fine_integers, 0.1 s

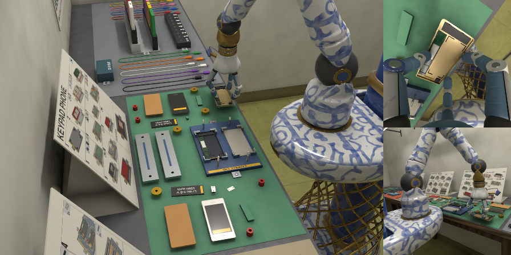R 289 -252 41, -1 0 -100, -100 8 1, 59, tips 0 -39 147, 31 20 146, -31 20 146. Base. Camera 662 822 768, -18 -77 -62, -97 23 -1
28939,-25169,4080,21269,-23052,-86,5924,0,-3944,14695,3081,1980,14635,-3111,1965,14610,0,0,0

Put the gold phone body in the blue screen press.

29175,-22772,6859,21368,-22959,-86,4481,0,-3448,14596,2883,1691,14571,-2911,1665,14545,2,10,2
